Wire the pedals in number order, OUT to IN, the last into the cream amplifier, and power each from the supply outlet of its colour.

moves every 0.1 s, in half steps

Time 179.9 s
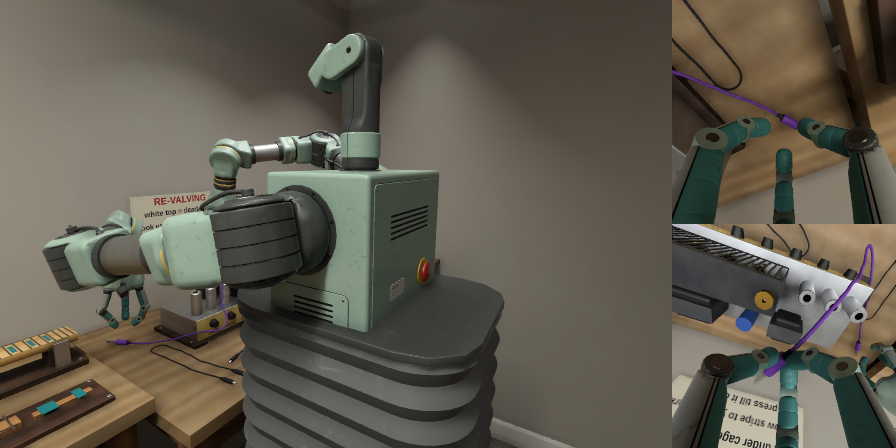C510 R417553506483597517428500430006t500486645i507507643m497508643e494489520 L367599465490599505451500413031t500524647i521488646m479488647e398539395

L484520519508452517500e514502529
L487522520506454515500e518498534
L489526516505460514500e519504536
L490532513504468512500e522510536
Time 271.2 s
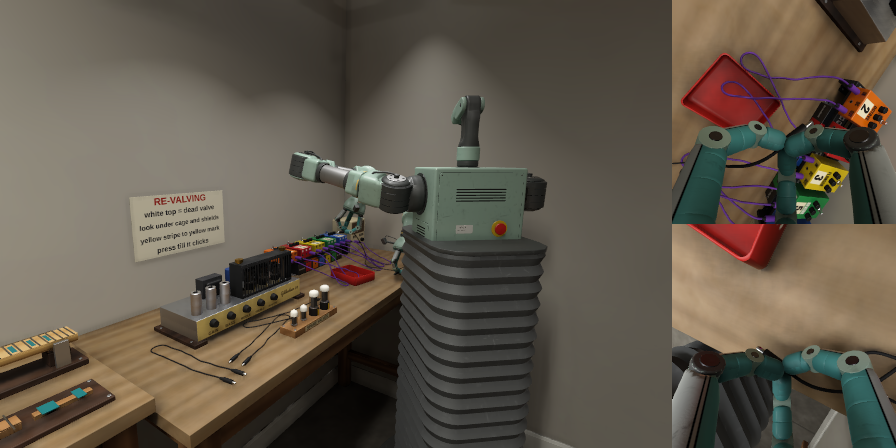C510 R565610606475594476567534565003t500491627i509502632m491503632e641520624 L509567606462593498418466453002t500509627i509498632m491498632e472501571

R501422514496526505500t500504499i485494487m515493487 L495412544512542519500
R502420519495536506500t500503499 L493432550510540520500
R500420523494542509500t500502500i487495489m513495490e542456499 L492454556506540521500
R501422524493546510500t500501500m513496490e543458498 L493484560503540520500
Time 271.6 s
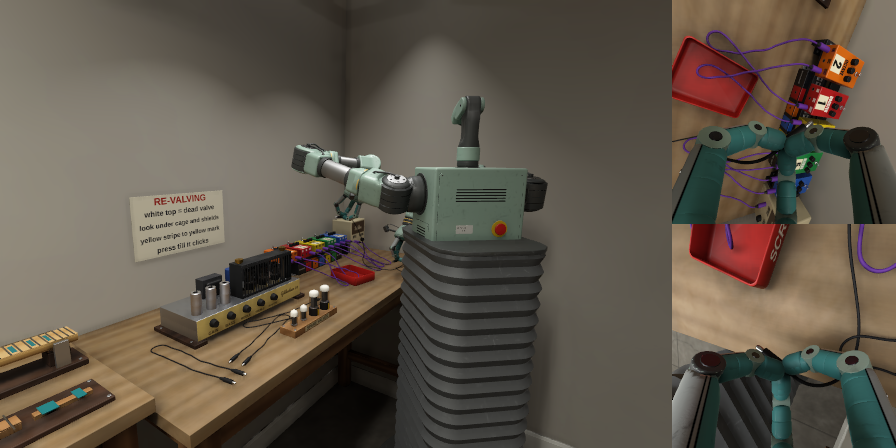C510 R565597609468592479577538552002t500491627i509502632m491502632e647512624 L507555615454588513414459471002t500509627i509498632m491498632e475496572

R499422526493548510500t500500501i489497492m511497492 L493512560500540520500
R499424526494548512500 L492542556496540518500
R499424526496548511500 L493564550492540519500
R501424524497548512500 L494582545489542518500e499604526
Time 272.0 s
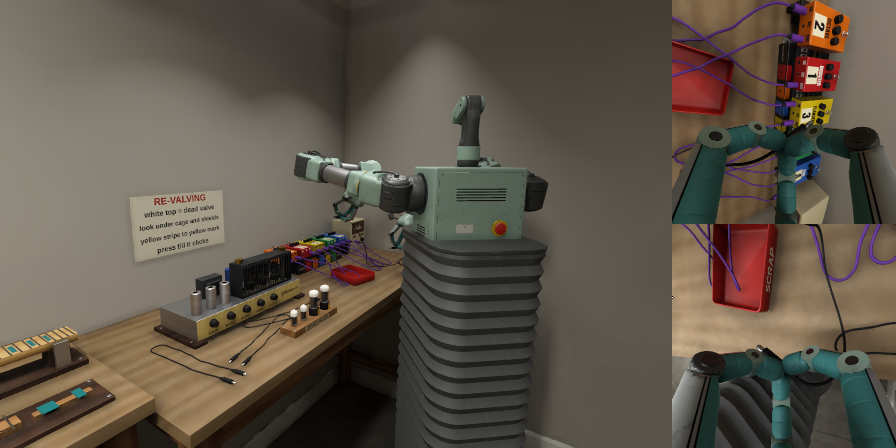C510 R564585614458590486585544528002t500491627i509502632m491502632e654505623 L505560625449583522414450491002t500509627i509498632m491498632e475504576

R499424526498548511500 L496594541488542517500
R501430524498548511500 L494602539484542515500
R498440524500548513500 L494602539482542513500
R500460523500548513500 L493604538481542512500
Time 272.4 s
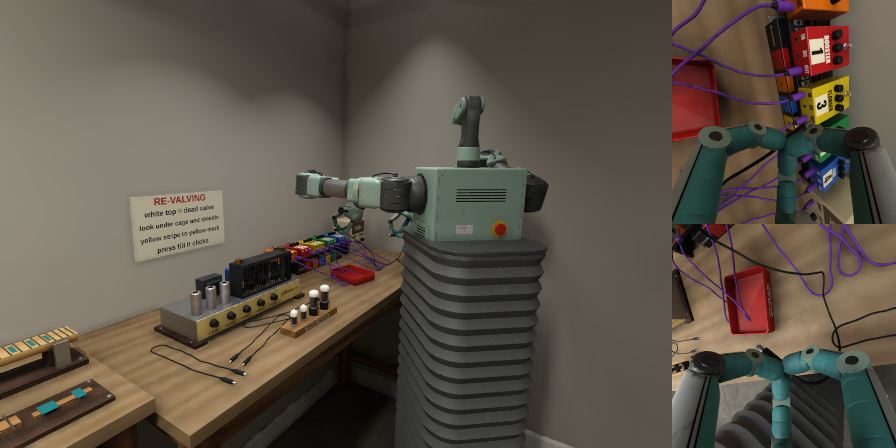C510 R563574619450587498586550504002t500491627i509502632m491502632e659498621 L504576632448581527420443516002t500509627i509498632m491498632e476522579

R500484523501550512500 L492604536482540509500
R500514523501550512500 L488602531485534506500
R500536523501550512500 L484600529488528504500
R498554521502548513500 L481598524492520503500
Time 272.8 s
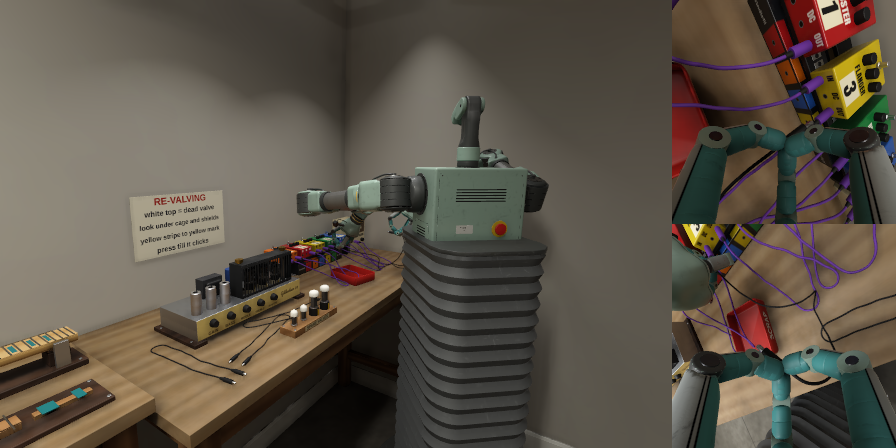C510 R563574623446583513581556481002t500491627i509502632m491502632e660498621 L502593638450582529427442537002t500509627i509498632m491498632e477538578

R498562521504548512500 L477596522494512502500
R497560520506544511500 L479588518498508501500
R498552517504540509500 L481576514
R498538514505530506500e483552508 L484558509t500496499i483506487m517506487
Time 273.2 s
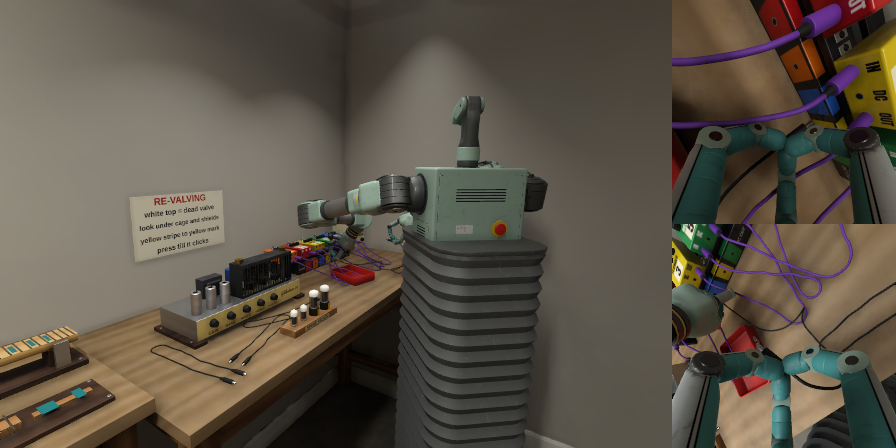C510 R562584627446580528571561463002t500491627i509502632m491502632e658511624 L498609642451582530430443543002t500509627i509498632m491498632e478548576

R499528508504522505500e489536506 L489538506500502500500
Re492518503 L496520501
Lt500495499m518507486e506512501
R503500500501502502500 Li482507486
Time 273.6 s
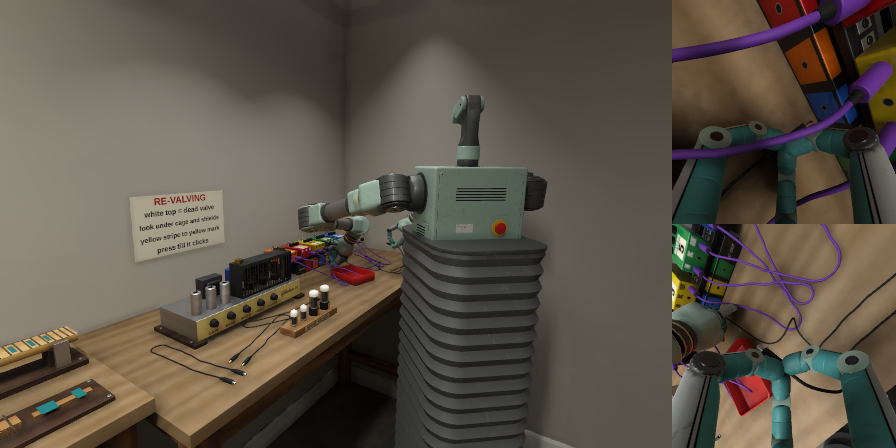C510 R562588629448578534565562457002t500491627i509502632m491502632e656515625 L496614643451582530430443544002t500509627i509498633m492498633e478550575

hold
L502496499t500494498
hold
Lm519507485
